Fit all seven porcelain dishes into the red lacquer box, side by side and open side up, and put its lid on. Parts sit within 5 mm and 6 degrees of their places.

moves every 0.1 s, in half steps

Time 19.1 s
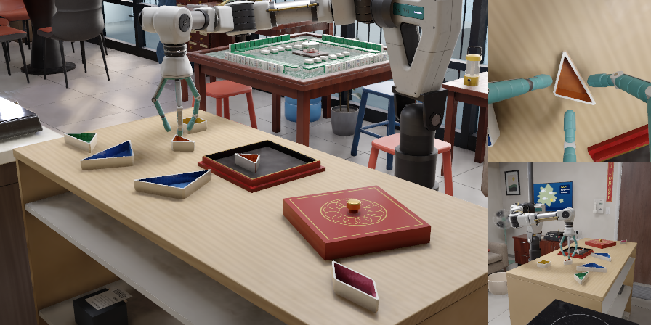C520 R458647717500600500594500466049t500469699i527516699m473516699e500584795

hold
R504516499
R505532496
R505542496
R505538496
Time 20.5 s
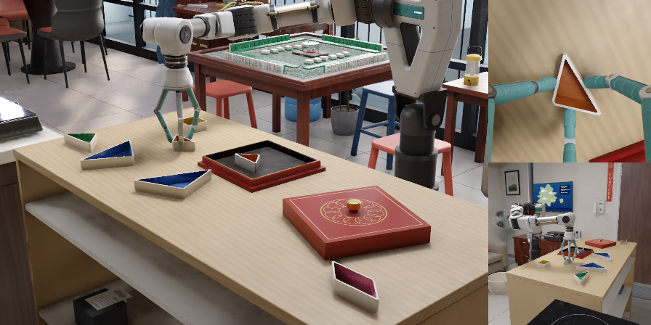C520 R458654717500600500594500466037t500476700i522513700m478513700e501587795

Rt500514495i481488493m519489493
Rt500531487i462478481m538478481
Rt500544480i448471469m551472470
Rt500542482
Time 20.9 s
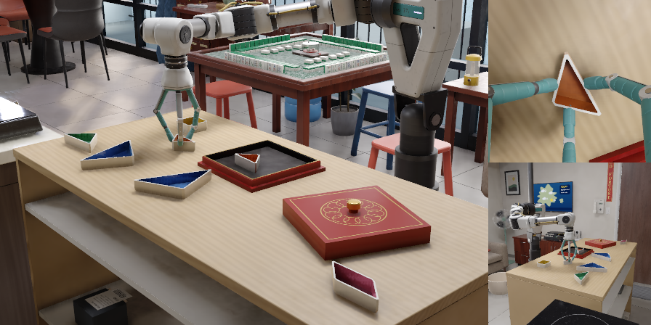C520 R458654717500600500594500466033t500479697i521513699m480511699e501587795

R504480500t500540483i448469469
R508450499t500539484i449468470
R527420491501480502500m551473471
R560404483501448502500
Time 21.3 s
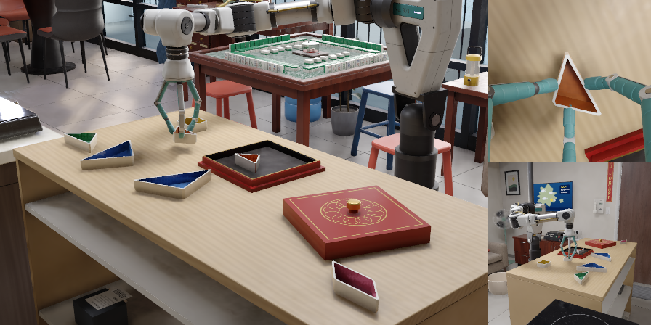C520 R460646716500600500596500471033t500479697i521513699m480511699e500585795

R591418474500418500500
R610446469500400500500
R618474468502392499500
R620488467502388499500
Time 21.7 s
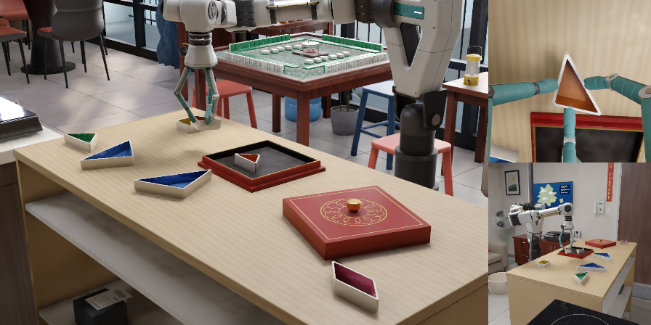C520 R476638711499600500597501525033t500479697i521513699m480511699e500582796

R620494467502386499500
R624496465499386498500
R626498465499392498500
R628502464499400498500t500538485i449468469m551474471
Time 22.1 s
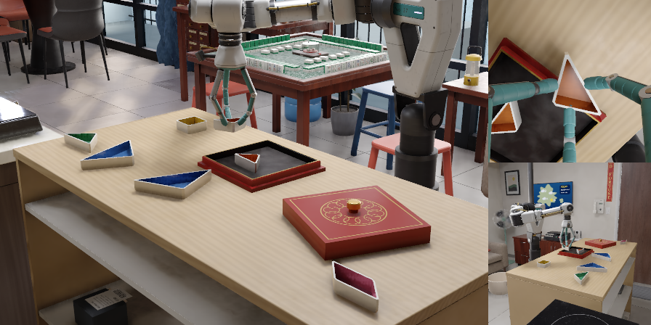C520 R496638706499600499564501577033t500479697i521513699m480511699e500582794

R615508469500422500500
R594516476500450500500
R561518484
R533512491
